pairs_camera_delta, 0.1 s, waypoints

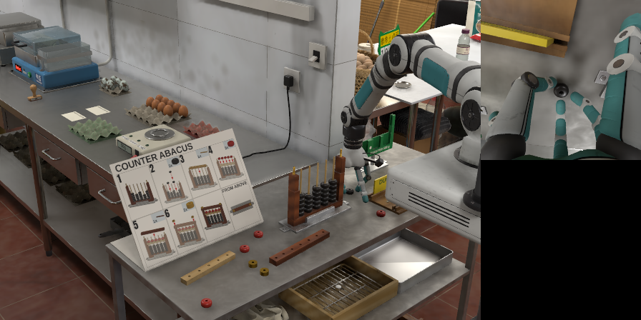R 363 92 2139, 1 91 40, -100 -1 5, 35, tips 0 -25 147, 112 -36 130, 15 21 146, -15 21 147, -113 -37 129. Base. Camera 987, 0 -91 -41

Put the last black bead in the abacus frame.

position x=+0 y=+6 z=+2 rotation rx=+0.6 ry=+0.2 rz=+0.1 grip=-7 thumb thumb_x=+0 thumb_y=+3 thumb_z=+0 index index_x=+1 index_y=+0 index_z=+0 middle middle_x=-3 middle_y=-4 middle_z=+0 ring ring_x=+2 ring_y=-2 ring_z=+0 little little_x=+1 little_y=+0 little_z=+0 | base forward=+0 left=+0 turn_left=+0.0
